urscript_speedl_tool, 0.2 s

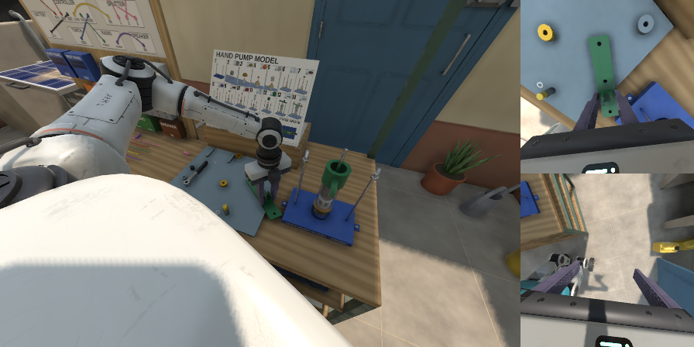R 459 184 -159, 0 100 0, 71 0 -70, 128. L 23 508 382, 0 100 0, 89 0 46, 38. Base. Head 45 46. Camera 551, 0 71 70, 100 0 0

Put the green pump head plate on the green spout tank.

speedl(in_tool([0.000, 0.000, 0.000, 0.00, 0.00, 0.00]), a=5) # right
rq_move(0) # right
speedl(in_tool([0.000, 0.000, 0.000, 0.00, 0.00, 0.00]), a=5) # left
rq_move(255) # left
set_base([0.000, 0.000, 0.00])
set_head([0.00, 0.00])
